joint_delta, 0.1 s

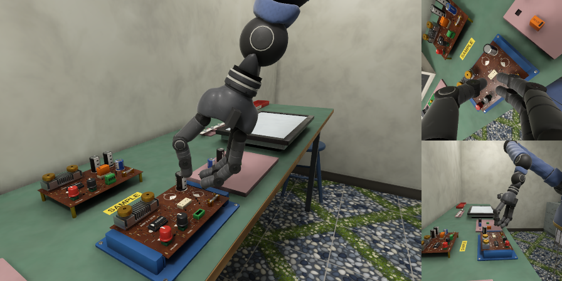R joints 126 8 -112 126 -52 -6 -24, 602 169 102, 35 26 -90, -56 -71 -42, 18, tips 0 -21 176, 15 19 178, -15 19 178. Torso joints 523. Camera 279 472 311, 65 -69 -31, -73 -68 -1

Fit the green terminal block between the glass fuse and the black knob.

R514551461536509458341502t500499500i500501500m500501500 T501
